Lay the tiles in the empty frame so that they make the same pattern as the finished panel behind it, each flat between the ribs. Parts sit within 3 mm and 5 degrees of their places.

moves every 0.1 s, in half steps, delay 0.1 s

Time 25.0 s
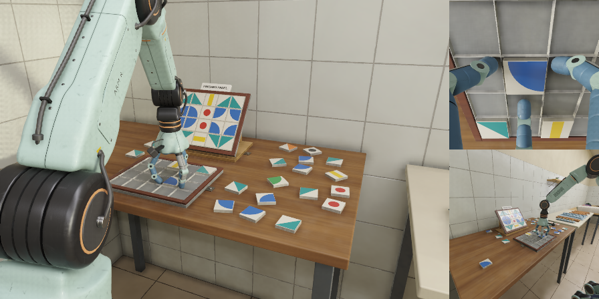C522 R466608473500600500441500581066t500459647i536521647m465520647e464488407

hold
hold
R504484499498498501500
R514470495498496501500
R548470484500490500500
R586478471500484500500
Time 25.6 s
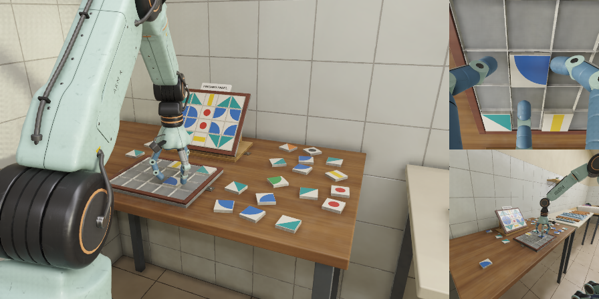C522 R469604472500600500439500579066t500459647i535521647m465521647e465486405

R605488466500480500500
R612496463499476498500
R612500463499476498500
R614500462500478500500
R614500462500478500500
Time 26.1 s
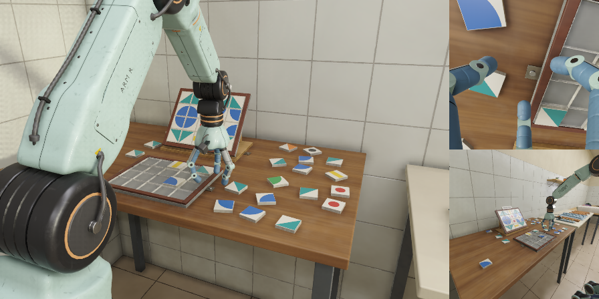C522 R498602462499600500424500565066t500458647i535521647m465521647e475484399

R611502464499478498500
R609506466500478497500
R596512468500480497500
R568518477499486498500
R538522487499492498500
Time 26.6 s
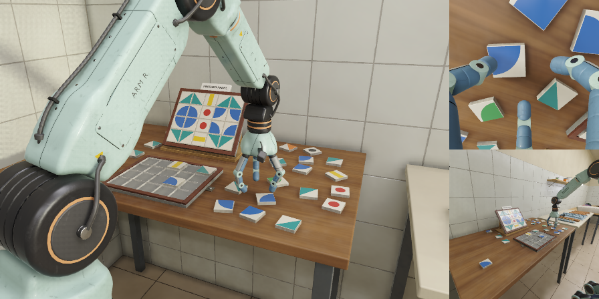C522 R527604453499600500413500549066t500458647i535521647m465521647e488487396

R515514496
hold
hold
hold
R500518500503500500500
R503536500
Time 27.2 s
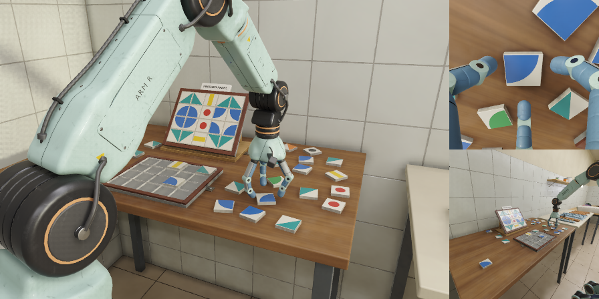C522 R530606452500600500412500547066t500458647i535521647m465521647e491489396

R503534500503500500500
R501520502
R500510500
hold
hold
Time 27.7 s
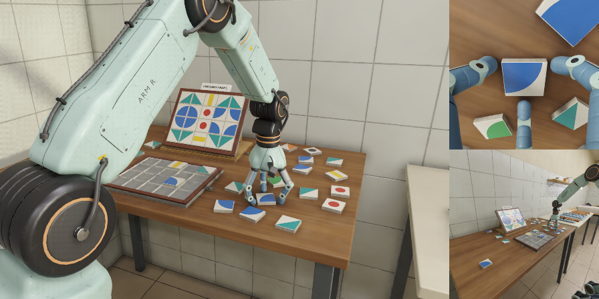C522 R530611452500600501412499547067t500458647i536521646m465521647e492492398

Rt500512500i490494501m510494500
hold
Rt500513500i490494500m511494500
Rt500498500i489493500m505497500
Rt500503499i495497499m503498499
